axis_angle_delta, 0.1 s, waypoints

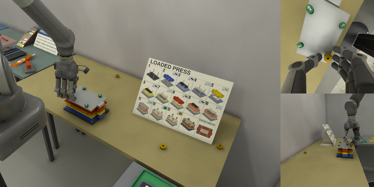R 450 85 121, -3 0 -100, -97 -24 3, 32, tips 0 -28 176, 30 25 178, 0 27 178, -30 26 178. Base. Camera -243 -576 794, 75 31 -58, 43 -90 7

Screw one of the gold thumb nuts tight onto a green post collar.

position: -0.1 0.2 0.0; rotation: 0.00 0.00 1.00 23.5; gripper: 3.1; thumb: 0.0 -0.1 0.0; index: 0.0 0.1 0.0; middle: 0.0 0.0 0.0; ring: 0.0 0.0 0.0
base: -0.1 0.0 0.0
